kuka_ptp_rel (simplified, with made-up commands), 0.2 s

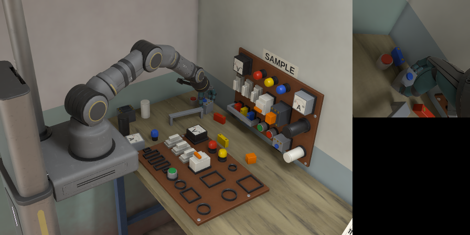R joints -14 67 4 63 -8 13 4, 650 186 38, 0 0 -100, 96 29 0, 43, tips 13 11 104, 17 66 105, 3 67 105. Torso joints 589. Base. Camera -361 -1138 1081, 45 70 -56, 84 -54 0

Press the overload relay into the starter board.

GRIP(27.9)
SET_thumb({thumb_x 0.0, thumb_y 1.4, thumb_z -0.6})
SET_index({index_x 0.0, index_y -2.4, index_z -0.6})
SET_middle({middle_x -0.1, middle_y -2.5, middle_z 0.1})
